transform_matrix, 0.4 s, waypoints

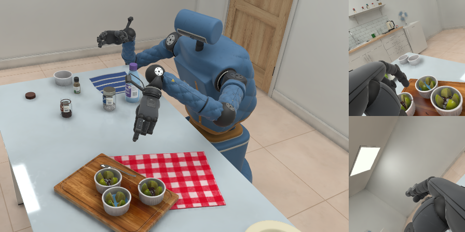R 568 -168 272, 26 95 15, 96 -27 7, 96, tips 17 -13 122, 29 106 123, 6 107 125, -18 107 121. L 739 444 194, 34 9 -94, -34 -92 -21, 41, tips 17 -7 117, 27 -85 119, 6 -44 75, -13 -40 66. Camera 1198 1341 947, -47 -69 -55, -86 50 9
right matrix: -0.110 0.960 0.259 0.568 -0.125 -0.272 0.954 -0.168 0.986 0.072 0.150 0.272; gripper: 0.096; thumb: 0.017 -0.013 0.122; index: 0.029 0.106 0.123; middle: 0.006 0.107 0.125; ring: -0.018 0.107 0.121
left matrix: 0.875 -0.342 0.342 0.739 -0.392 -0.916 0.087 0.444 0.284 -0.211 -0.936 0.194; gripper: 0.041; thumb: 0.017 -0.007 0.117; index: 0.027 -0.085 0.119; middle: 0.006 -0.044 0.075; ring: -0.013 -0.040 0.066

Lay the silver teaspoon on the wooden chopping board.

done
